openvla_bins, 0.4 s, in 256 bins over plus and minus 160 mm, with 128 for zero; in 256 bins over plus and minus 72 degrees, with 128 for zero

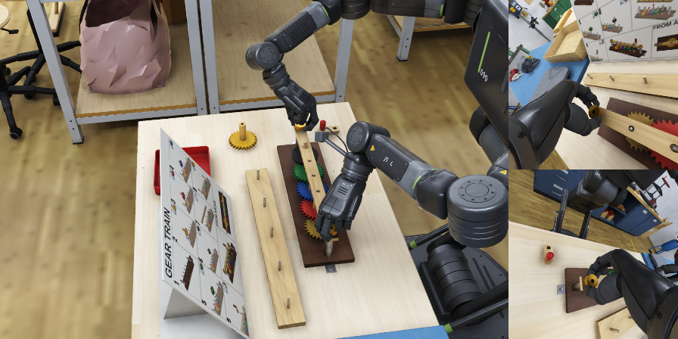R 126 -126 1523, 2 72 69, 91 28 -32, 20, tips 16 30 124, 24 63 125, 5 66 125, -10 43 56, -22 42 51. L 171 131 1260, 2 71 71, 57 -59 57, 20, tips 14 -29 124, 24 -63 125, 5 -65 125, -10 -43 56, -22 -42 50. Base. Camera 1084, -2 -72 -70

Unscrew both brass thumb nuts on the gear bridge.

127 128 128 127 66 67 13 128 128 128 128 128 128 128 128 128 128 128 128 128 128 128 129 128 128 126 66 67 13 128 128 128 128 128 128 128 128 128 128 128 128 128 128 128 128 128 128
